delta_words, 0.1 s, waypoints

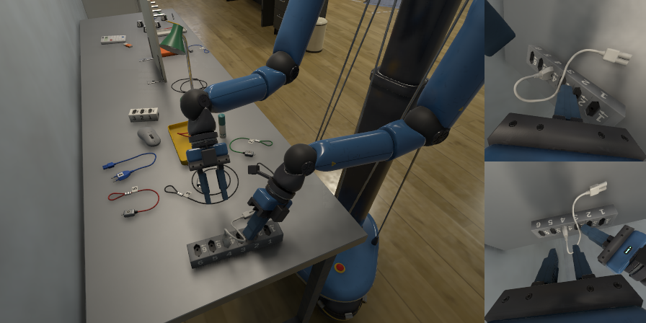R -68 528 444, 20 74 -64, 95 0 30, 30. L 12 614 399, -51 80 -32, 67 61 43, 0. Base. Camera 664, -1 68 73, 100 1 0

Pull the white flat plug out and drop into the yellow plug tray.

R left 4 down 3 near 2 cw 1 L right 4 down 26 tipaway 2 tipright 2 B500500500
